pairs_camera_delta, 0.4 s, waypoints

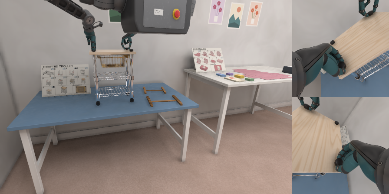R -167 -429 1431, -1 94 35, -99 -5 11, 22, tips 14 27 124, 24 65 125, 6 64 125, -10 41 57. L -378 -348 1186, -1 94 35, 25 34 -91, 22, tips 15 -27 124, 24 -65 126, 6 -65 125, -10 -42 58. Base. Camera 529, 2 -94 -34

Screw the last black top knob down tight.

R: position x=-1 y=-1 z=-1 rotation rx=+0.2 ry=+25.9 rz=+10.0 grip=-15 thumb thumb_x=+3 thumb_y=+16 thumb_z=-4 index index_x=-1 index_y=-7 index_z=-2 middle middle_x=+0 middle_y=-8 middle_z=-3 ring ring_x=+0 ring_y=+0 ring_z=+0 | L: position x=-1 y=-2 z=-1 rotation rx=-0.1 ry=+25.5 rz=+9.7 grip=-15 thumb thumb_x=+0 thumb_y=-17 thumb_z=-5 index index_x=-2 index_y=+10 index_z=-3 middle middle_x=+0 middle_y=+6 middle_z=-3 ring ring_x=+0 ring_y=-1 ring_z=-2 | base forward=+0 left=+0 turn_left=+0.0
